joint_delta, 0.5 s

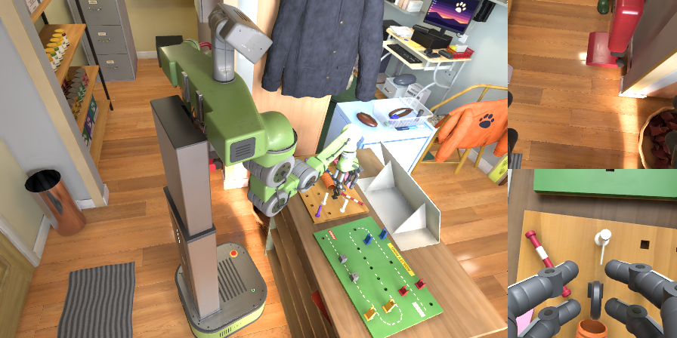R joints -15 6 67 31 111 139 -39, 557 -139 130, -1 -27 -96, -100 7 0, 21, tips 18 -19 147, 18 18 146, -18 18 147, -18 -19 146. L joints 84 -15 87 66 130 138 -146, 139 679 314, 8 49 -87, 99 -17 0, 126, tips 18 74 147, 18 -74 147, -18 -74 147, -18 74 147. Torso joints 747. Base. Camera -280 -704 1093, 38 61 -70, 88 -47 6

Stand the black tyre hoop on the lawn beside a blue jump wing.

R489516456512515497562500t500500500i500499500m500501500r500501501 B500500500
